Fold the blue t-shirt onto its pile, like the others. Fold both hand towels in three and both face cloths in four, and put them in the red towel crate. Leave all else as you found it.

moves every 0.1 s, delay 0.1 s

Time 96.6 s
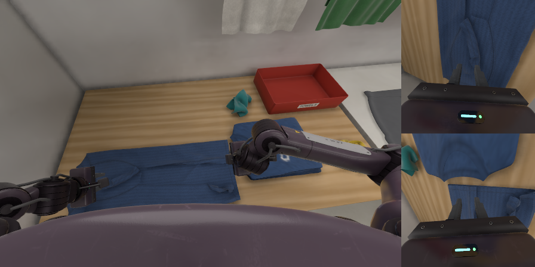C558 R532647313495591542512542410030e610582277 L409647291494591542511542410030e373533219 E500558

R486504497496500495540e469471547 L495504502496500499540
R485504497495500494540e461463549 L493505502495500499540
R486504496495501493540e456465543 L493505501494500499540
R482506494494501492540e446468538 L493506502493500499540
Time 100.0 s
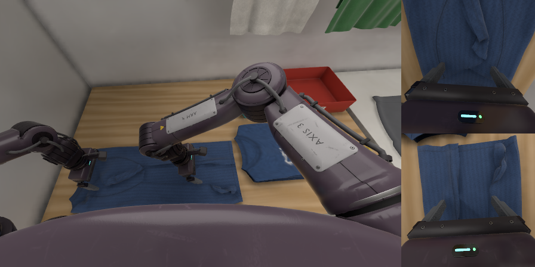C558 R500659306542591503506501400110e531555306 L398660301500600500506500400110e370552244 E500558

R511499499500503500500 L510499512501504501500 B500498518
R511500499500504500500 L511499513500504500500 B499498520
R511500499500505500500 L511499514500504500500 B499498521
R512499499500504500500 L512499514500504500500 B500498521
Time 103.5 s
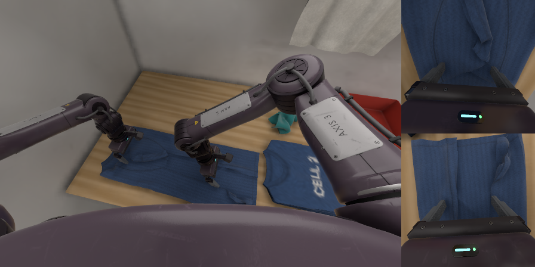C558 R521664303541591490477500403110e548553310 L422665329500600500476500403110e382569273 E500558

R501507498 L502506499
R501506499 L502505499
R500503500 L501502499
R500502499
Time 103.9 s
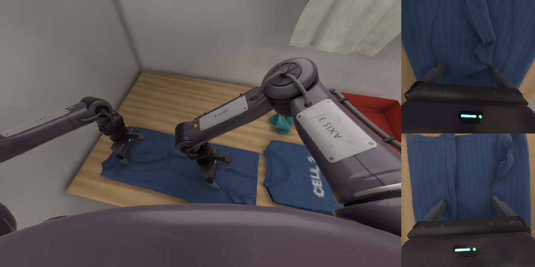C558 R521667303541591490477500403110e547555310 L423668329500600500476500403110e383571274 E500558

hold
hold
R501502502 L500501499500499500500
R501502505500498500500 L499501499500498500500
R502502510500497500500 L497501499500497500500
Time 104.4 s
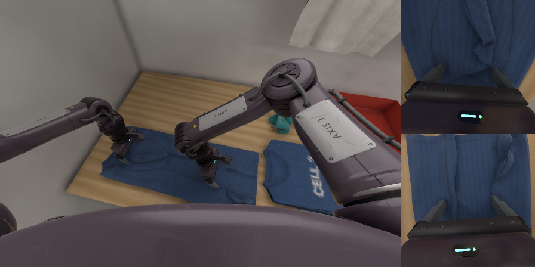C558 R520668303541591491477500403110e546556310 L423668329500600500477500403110e383571274 E500558

R502502515500496501500 L496501499500495500500
R503502520500494501500 L495501499500494500500
R503502523500493500500 L495501498500493501500
R502502523500493500500 L495501497500493501500
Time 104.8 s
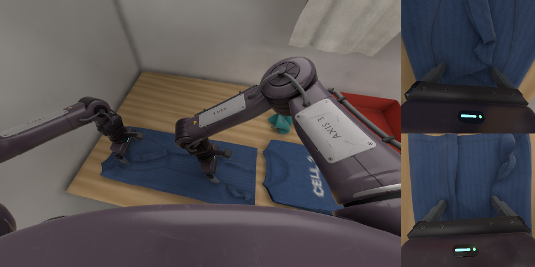C558 R521667310542591493483500401110e545555310 L421668330500600500483500401110e382571273 E500558

R502502523500493500500 L495501497500493500500
R501502522500493501500 L496501497500493500500
R500502522500493501500 L497501496500492500500
R500502523500492500500e491499498 L497501496500492500500
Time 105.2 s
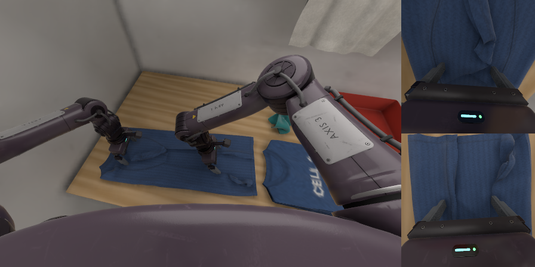C558 R521667320542591497494500400110e544554310 L419668329500600500493500400110e382570272 E500558

R499501523500492500500e488498498 L498501495500493500500
R499501523500492501500e492500499 L498501494500493501500
R499502523500492501500e496505499 L499502494500492501500
R499502522500492500500e497509498 L500501492500491500500
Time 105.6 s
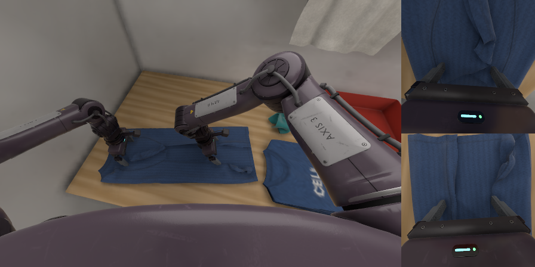C558 R521667330542591502505500400110e540552309 L418667327500600500504500400110e381570270 E500558

R499501521500492500500e497508498 L501501491500491500500
R500502520500492500500e498508498 L502502491500492500500
R500502517500493500500e498511499 L503501492500493500500
R500501511500495500500e498508499 L503501493500495500500
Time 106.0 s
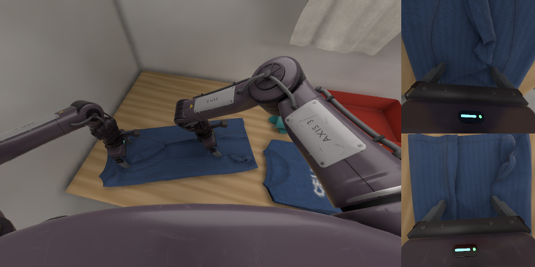C558 R520667339542591507517500401110e539554309 L418667325500600500517500401110e380570268 E500558

R500502507500497501500 L502502495500497500500
R501502503 L501501497500498500500
R501501500500499500500
hold
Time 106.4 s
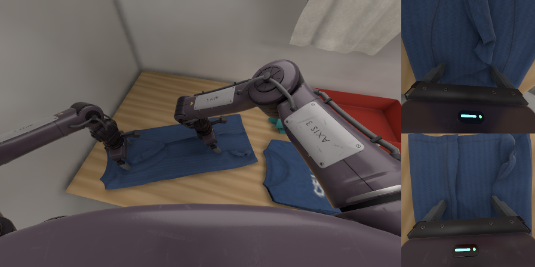C558 R519667343541591509522500402110e540556309 L419667323500600500522500402110e379570268 E500558

hold
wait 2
R501502502 L501501497500499500500
R500502505500498500500 L501501496500498500500
R499501509500496500500e498507498 L502501495500496500500
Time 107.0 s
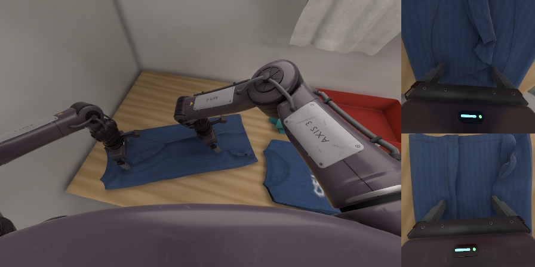C558 R519667343541590510522500402110e539556308 L419667323500600500522500403110e379569267 E500558

R499502513500494501500e500509499 L504501494500494500500
R500502518500492501500e497508499 L507501492500492500500
R500501522500491500500e495509497 L510501490500491500500
R503501524500490500500e498510498 L513501489500490500500
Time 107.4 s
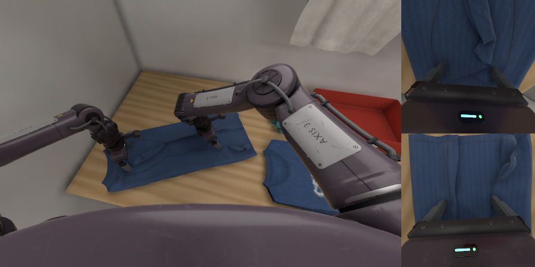C558 R519667349540591513530500405110e539558308 L420667321500600500530500405110e379570267 E500558

R505502524500489500500e502509498 L517502488500489500500
R507501524500489500500e503510499 L523501487499489500500
R508501524500489500500e503511499 L526501486499489500500
R508502523500489500500e504509498 L526502487500489500500
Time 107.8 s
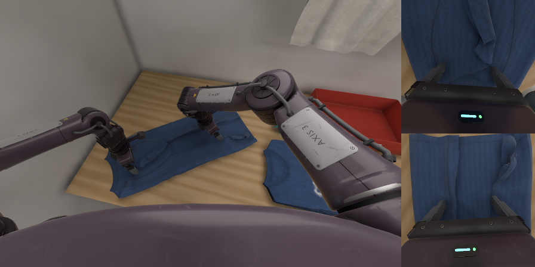C558 R520666360538591519545500411110e540561308 L427667316500600500545500411110e380571267 E500558

R508501521500489500500e503509499 L527501488500489500500
R507501520500489500500e503509499 L527501489500489500500
R507502519500490500500e502510498 L526502490500490500500
R507501517500491500500e500509499 L526501490500491500500
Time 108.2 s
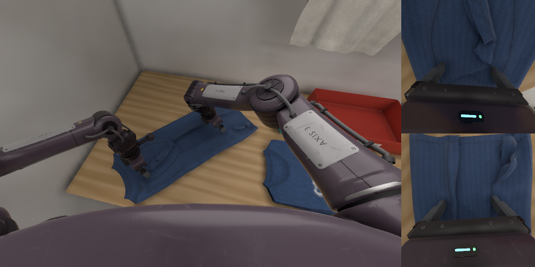C558 R522667370534591525559500419110e542563308 L438667312500600500559500419110e382575270 E500558

R507501516500491500500e501509499 L527501491500491500500
R508502514500491500500e503509499 L527502491500492500500e513507515
R508502513500492500500e503508499 L527502491500492500500e513502517
R508501512500492500500e502507499 L527501491500492500500e514502519
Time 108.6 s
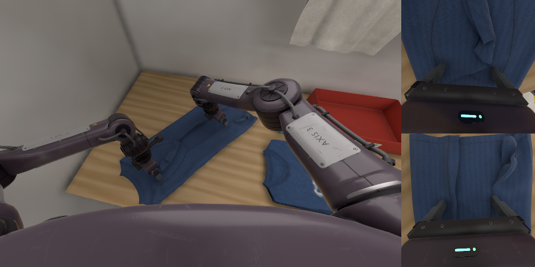C558 R524667377530591530570500428110e545566308 L449668308500600500569500428110e387578275 E500558

R508501511500492500500e501506499 L527501492500492500500e516503520
R507501511500492500500 L527501492500492500500e517501520
R506501511500492500500 L526501492500492500500e518499520
R505501510500493500500 L526502493500492500500e520500520
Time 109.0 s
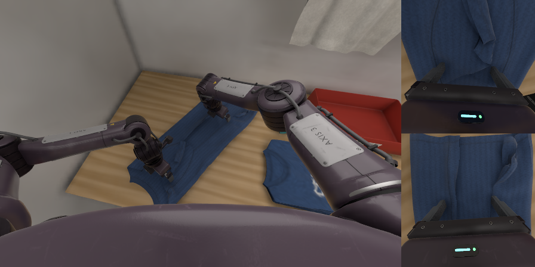C558 R526666383526591533578500437110e547566308 L460667305500600500577500437110e393578283 E500558

R504501510500493500500 L527502493500492500500e522500520
R504501510500492500500 L527501493500492500500e523499520
R505501509500491500500 L527502494500491500500e524498519
R503501508500492500500 L527502493500491500500e525497519
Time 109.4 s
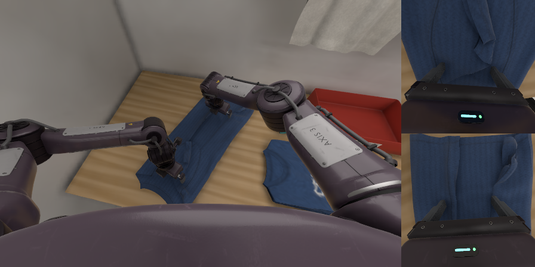C558 R527666388522591536585500447110e547567308 L471667302500600500584500446110e402578291 E500558

R502501508500492499500 L527502493500492500500e526497518
R501501507500491500500e496509497 L527501494500492500500e527497518
R500501507500491500500 L527501494500491500500e528497515
R500502505500492500500 L527502494500491500500e527501512
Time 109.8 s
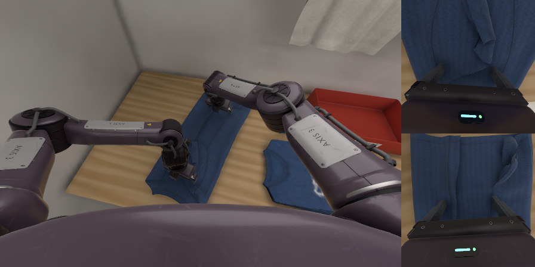C558 R527666392517591538591500458110e547568308 L482667300500600500591500458110e413576299 E500558

R499502503500492500500 L526502494499491500500e526504509
R498501502500492500500 L526501493499492500500e526502508
R498501501500492500500 L525502494500492500500e527497509
R498502501500493500500 L521502495500493500500
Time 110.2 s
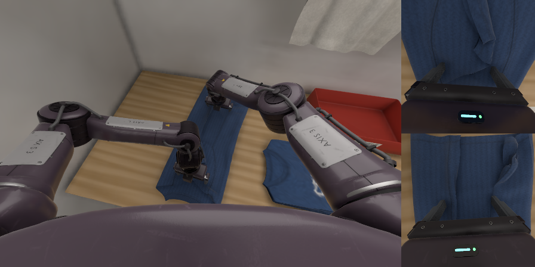C558 R526666395513591540595500470110e547568308 L493667298500600500595500470110e424576303 E500558

R499502500500494500500 L516501495500495500500
R498501498500496500500 L511502496500496500500
L507502498
R499502497499499500500 L503502498500499500500
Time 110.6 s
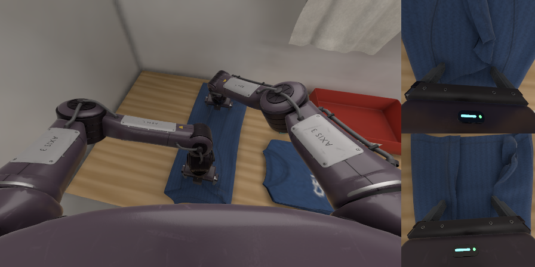C558 R525666396509590542597500478110e548567308 L500667296500600500597500478110e431576305 E500558

hold
hold
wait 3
R500501497 L501501499
R500497497e496499498 L501497499e501495500
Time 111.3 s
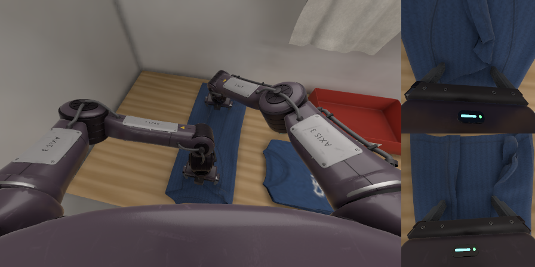C558 R525666396509591541598500478110e548568308 L501667296500600500598500478110e432577305 E500558

R500490497e496492498 L500490499e500488500
R501482497e498486499 L500482499e499482500
R501475496e501481500 L500476498e499480500
R501475496e499480500 L500476498e499479500
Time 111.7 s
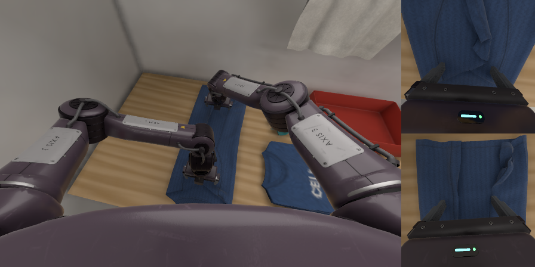C558 R525666396509591541598500479110e548568307 L501667295500600500598500479110e432577305 E500558

R501478497e496483499 L500480499e500480500
R500481498e494486498 L500483499e500482500
R501481498e495486498 L500482499e499482500
R500480498e496485498 L500480499e499481500
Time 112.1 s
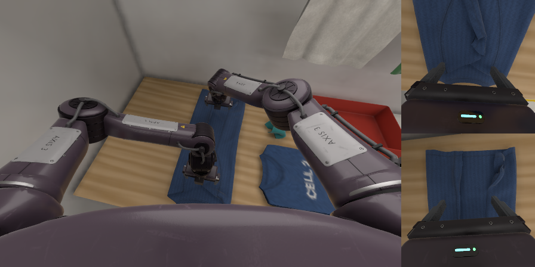C558 R525665396509591541598500479110e549567308 L501666295500600500598500479110e432577305 E500558

R501481497e496485499 L500481499e499481500
R501482497e495486498 L500483499e499482500
R501481498e495486498 L500482499e499482499
R500481497e495486498 L500482499e499482499
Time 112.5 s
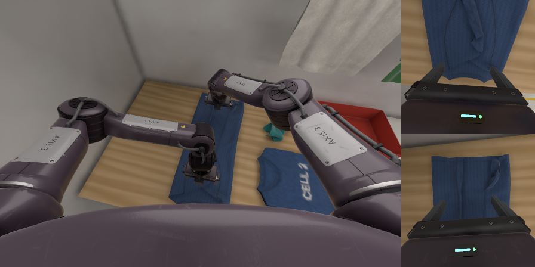C558 R525665396509591541598500479110e549567308 L501666295500600500598500479110e432577305 E500558

R500480497e495485498 L499481499e499481500
R501480497e495485498 L499482499e499481500
R501480498e495485498 L500481499e500480500
R501482498e494487498 L500483499e500482500
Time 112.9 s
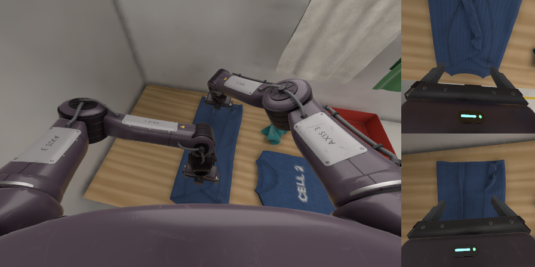C558 R525665396509591541598500479110e549567308 L501666295500600500598500479110e432577305 E500558

R500487497e491491497 L500487499e500485499
R500493497e491498496 L500494499e500491499
Re493503496
hold
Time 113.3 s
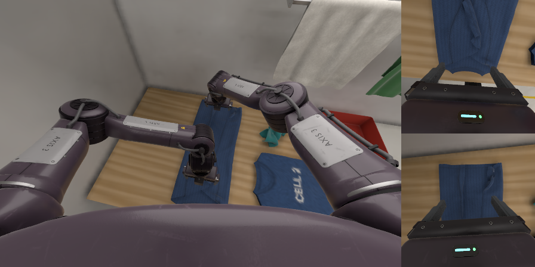C558 R525667396509591541598500478110e548568307 L501668296500600500598500479110e432576305 E500558

hold
R501498497
hold
R501498497 B494502497
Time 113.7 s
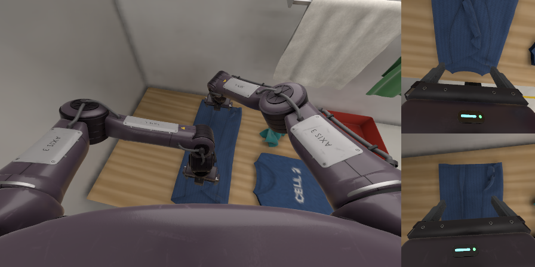C558 R525667396509591541598500479110e548568307 L501668295500600500598500479110e432576304 E500558

B483505492
B471508486
B461511481
B451515476
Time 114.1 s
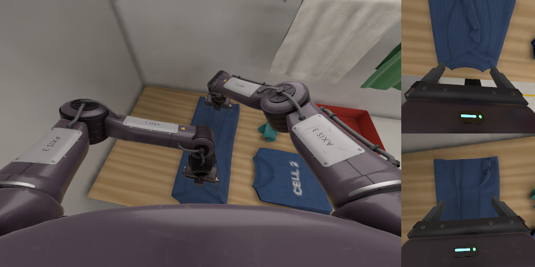C559 R525668394509591541598500479110e548567307 L500668294500600499598500479110e432576303 E500558

B445517473
B441518472
B441518471
B443517472
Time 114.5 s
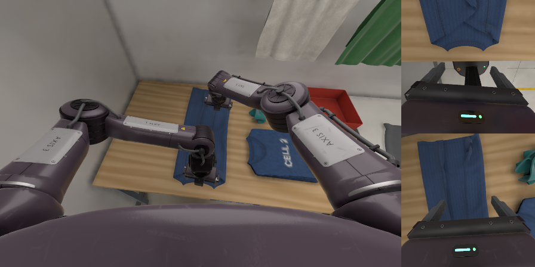C558 R525667396509591541598500479110e548568312 L501668295500600500598500479110e432577308 E500558

B448516474
B455514478
B465511482
L500500501 B476507488
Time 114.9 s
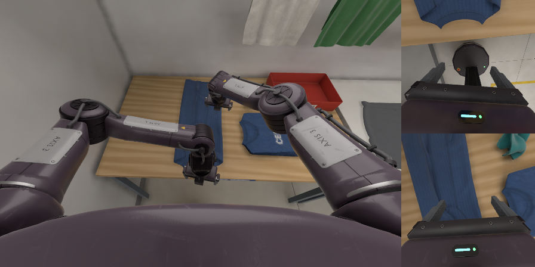C558 R525667396509591541598500479110e548568311 L501668296500600500598500479110e432577308 E500558

B488503494
hold
R502501501500500500500
hold
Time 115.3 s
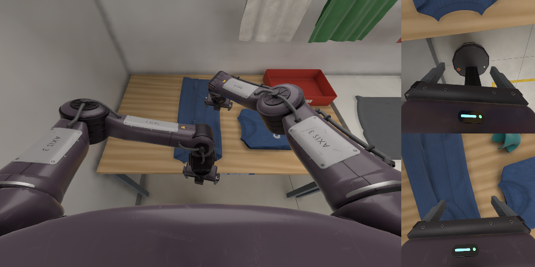C558 R525667396509591541598500479110e547569308 L501668297500600500598500479110e432576305 E500558

hold
hold
hold
hold
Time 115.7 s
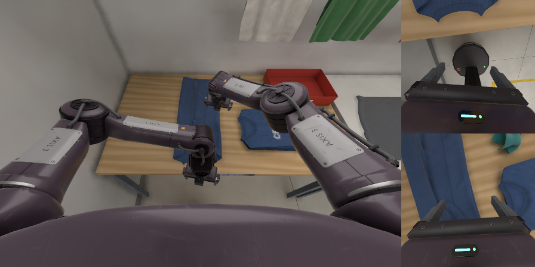C558 R525667396509591541598500479110e548568307 L501668295500600500598500479110e432576304 E500558

hold
hold
R501499497500500500460 L500500500500500500460
R501499494501500500460 L498501501502500500460
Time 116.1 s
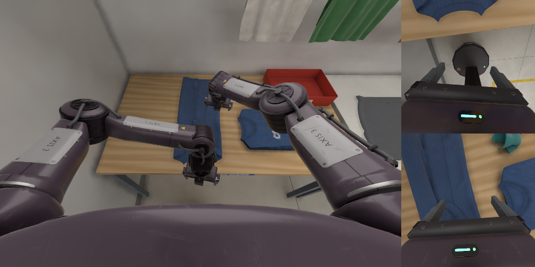C558 R525667396509591541598500479110e548568307 L501668295500600500598500479110e432576304 E500558

R500501491502499500460 L496502503503499500460
R500504485503498500500 L493504507506499500500
R500507480505498500500 L490508513509498500500
R500510475507497500460 L487511517512497500460
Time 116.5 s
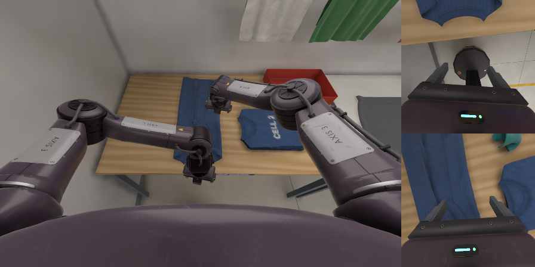C558 R525669391508589545598501481095e554566308 L498670299500600507598502480087e431577304 E500558

R500512471507496500460 L484512520514497499462
R500513469507497500469 L483512521514497499500
R499513469508497500500e520510495 L483512521514497499500e480510489
R498514470508497500500e517513494 L484513521514498499500e476516484
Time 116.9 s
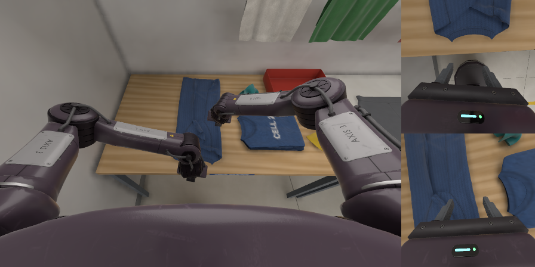C558 R525675379506584555599502486066e566565308 L492675308500596527599504485070e425578303 E500558

R499514471507497499500e515514493 L483514521515498499500e478510487
R499513470507496499500e513515493 L483513522515497498500e485498495
R500513471508497499500e512516492 L484512522514497498500e489494498
R500513471508497499500e509516492 L485512522514498498500e494494500
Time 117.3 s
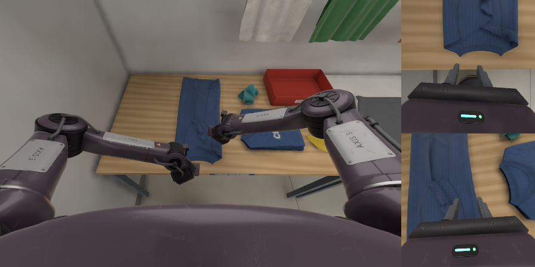C558 R524681366504577564600502491042e574571305 L484682318500588547599505490042e417581298 E500558

R500514470508497499500e506516492 L484513521515498498500
R499513470508497500500e504517492 L483512522515498498500e509493507
R500513471508497500500e501518491 L484512522515498498500e509500505
R500513471508498499500e497519492 L484513521514498497500e512506502
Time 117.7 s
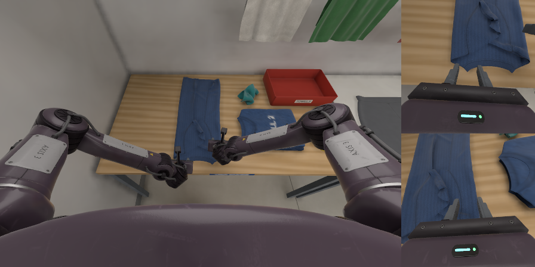C558 R524687354502568573600502495042e577578301 L477688328500576565600504495042e417579299 E500558

R499513471508498499500e492519493 L485513520514498497500e515510501
R499511474507498499500e490517494 L486511519513499498500e515512499
R499509479506498499500e489515494 L489508515510499498500e507516494
R499506486505499499500e491512495 L493505510507499498500e501515492
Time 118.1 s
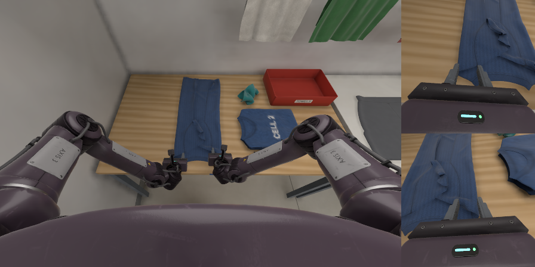C558 R524693342501560580600501498042e575585298 L470693338500562579600501499042e422583300 E500558

R499503491e495508497 L495503505505500499500e500511494
R500501496501500500500e498504498
hold
hold
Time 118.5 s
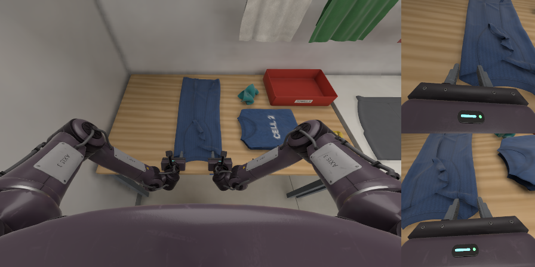C558 R524694339501557582600500499042e573589297 L469694340501557582600500499042e423587297 E500558

hold
L500499499
hold
R500499498
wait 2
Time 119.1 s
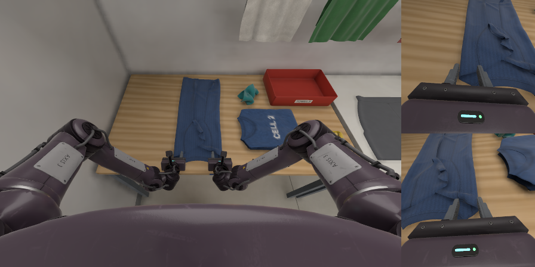C558 R523694339501557582600500499042e573589297 L469694340501557582600500499042e423587297 E500558

hold
R501501500 L499501501
R503504501e503505496 L497504502e496506495
R504506503e504508494 L495507503e495509493
R505508503e503509493 L494508505e496509493
